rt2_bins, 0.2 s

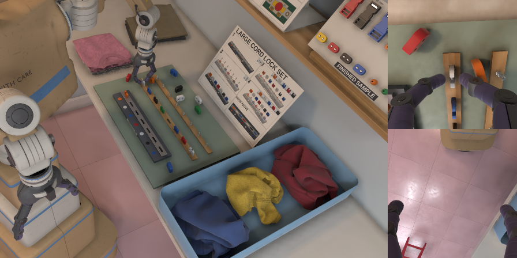R 388 -130 350, 0 0 -100, 0 100 0, 126, tips 0 -74 146, 0 74 147. L 4 588 39, 0 -1 -100, 34 94 -1, 17, tips 0 17 146, 0 -17 147. Base. Camera 812 -316 1153, -33 57 -75, 77 63 14

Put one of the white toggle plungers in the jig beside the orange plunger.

0 128 128 128 128 128 128 0 128 128 128 128 128 128 128 128 127 128 128 128 219 128 128 128 128 128 128 128 128 128
